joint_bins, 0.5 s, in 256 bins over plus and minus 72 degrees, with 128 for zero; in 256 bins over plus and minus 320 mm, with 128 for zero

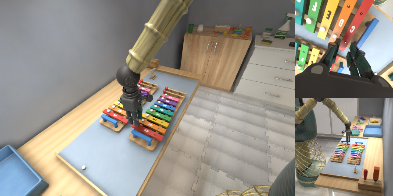R joints 131 3 31 105 -41 -39 35, 692 12 106, -1 0 -100, -32 95 0, 29. Torso joints 592. Base. Camera 371 293 581, 50 -58 -64, -78 -62 -5

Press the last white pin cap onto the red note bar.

111 118 149 103 117 109 77 66 128 128 128 128
